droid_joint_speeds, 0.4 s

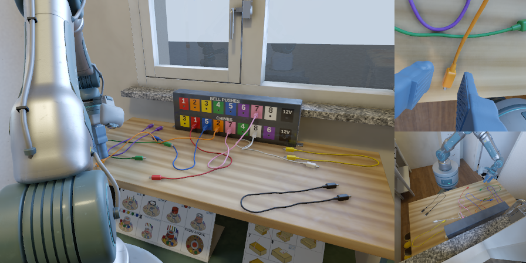R joints -57 39 93 -3 62 -125, 330 444 38, -9 -23 -97, 8 -97 22, 33. Torso joints 67. Base. Camera -60 -317 460, 68 61 -40, 66 -75 -3

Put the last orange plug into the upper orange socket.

[-0.04, 0.02, 0.11, -0.12, -0.20, 0.21, 0.81, 0.000, 0.000, 0.000, 0.000]
